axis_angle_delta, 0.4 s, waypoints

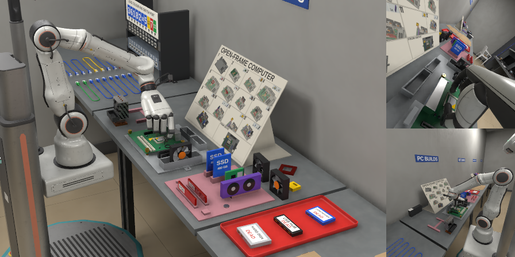R 365 -199 832, -1 -4 -100, -12 -99 4, 20, tips 25 36 155, 26 91 158, 9 64 89, -14 61 79, -32 59 72. Base. Camera -730 -2089 1888, 50 76 -42, 84 -55 0

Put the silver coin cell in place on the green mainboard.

position: -0.8 -5.8 5.5; rotation: 0.00 -0.01 1.00 7.7; gripper: 1.0; thumb: -0.1 0.8 -0.1; index: -0.1 -0.3 -0.1; middle: 0.0 -0.2 1.6; ring: 0.0 -0.4 1.4; little: 0.3 -0.4 1.2
